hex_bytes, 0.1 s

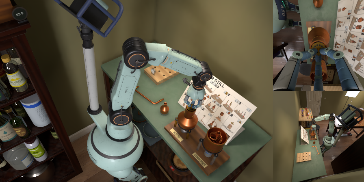R 307 1017 789, -2 100 0, 100 2 8, 6, tips 0 -12 146, 10 6 146, -8 5 146. Base. Camera 2157, 0 75 66, 100 0 0

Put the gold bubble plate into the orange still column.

80180181B800800800FFF800800800800800800800800800800800800
